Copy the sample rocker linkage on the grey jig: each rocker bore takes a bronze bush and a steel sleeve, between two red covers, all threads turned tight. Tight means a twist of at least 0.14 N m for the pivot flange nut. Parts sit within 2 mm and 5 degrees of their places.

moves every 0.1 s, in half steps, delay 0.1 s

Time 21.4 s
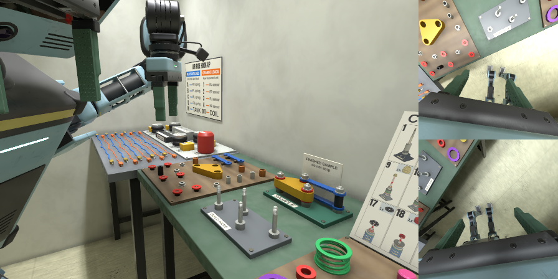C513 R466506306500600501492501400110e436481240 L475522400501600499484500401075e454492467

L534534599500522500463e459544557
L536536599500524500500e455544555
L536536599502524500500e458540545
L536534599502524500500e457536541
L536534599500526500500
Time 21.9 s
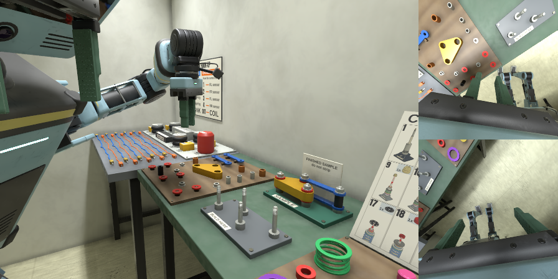C513 R466506306501600501492501400110e436481240 L484531426500600500464500407030e443505483

L536536599500528500500
L537534597500528498500
L538534599502528498500
L536534599502528498500
L536536599500528500500
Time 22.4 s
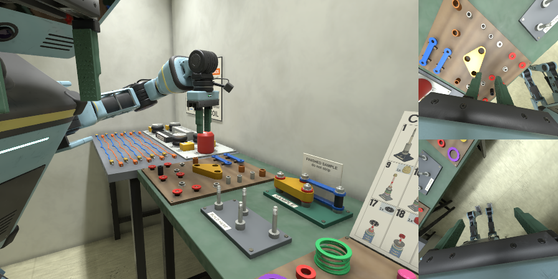C513 R466506306501600501492501400110e436481240 L494541454500600500441500419030e433514490

L538534599500528500500e485506506
L538536599502526498500
L537538597502526498500
L535546593500524500500
L536552587500522498500
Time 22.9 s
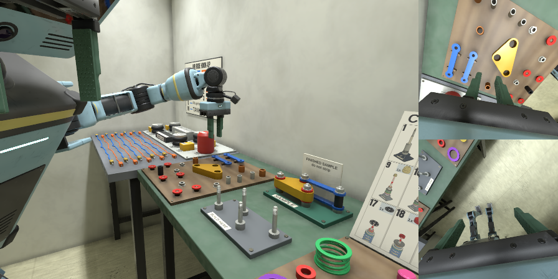C513 R466506306501600501492501400110e436481240 L504551481500600500423499436030e431517492

L530560572502520498500
L522564553502518498500
L515554526500514498500
L507538507500512498500
L502518498
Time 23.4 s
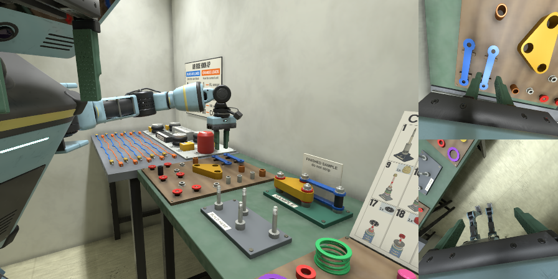C513 R466506306500600500492501400110e436481240 L510567496500600500414500450030e433521491

hold
L500500500500500500500
hold
L500502500
L500508500
L500518500
